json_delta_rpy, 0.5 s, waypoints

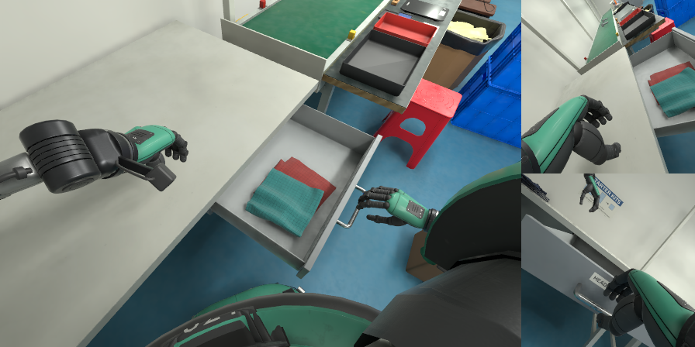R 255 -415 709, 46 34 -82, 67 48 57, 33, tips 15 23 124, 21 71 126, 4 71 126, -12 72 122, -28 73 109. L 421 35 906, 7 -5 -100, -80 60 -9, 43, tips 15 -18 124, 21 -75 125, 4 -76 126, -12 -76 122, -28 -78 109. Base. Head -20 52. Camera 113 -26 1307, 50 -21 -84, -34 -94 3

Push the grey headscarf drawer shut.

{"right": {"position": {"x": 17.0, "y": 13.9, "z": -30.0}, "rotation": {"roll": -0.1, "pitch": 0.0, "yaw": -0.1}, "thumb": {"thumb_x": -0.7, "thumb_y": 0.1, "thumb_z": -0.1}, "index": {"index_x": 0.0, "index_y": 0.2, "index_z": -0.5}, "middle": {"middle_x": 0.0, "middle_y": -0.1, "middle_z": -0.5}, "little": {"little_x": -0.1, "little_y": 0.6, "little_z": 0.0}}, "left": {"position": {"x": 0.0, "y": 0.0, "z": -0.1}, "grip": 0.45, "thumb": {"thumb_x": -0.2, "thumb_y": 0.1, "thumb_z": -0.2}, "index": {"index_x": 0.0, "index_y": 0.1, "index_z": 0.0}, "middle": {"middle_x": 0.0, "middle_y": -0.1, "middle_z": -0.3}, "ring": {"ring_x": 0.0, "ring_y": -0.2, "ring_z": 0.0}, "little": {"little_x": 0.0, "little_y": -0.2, "little_z": 0.0}}, "base": {"forward": -0.4, "left": -0.5, "turn_left": -0.1}}
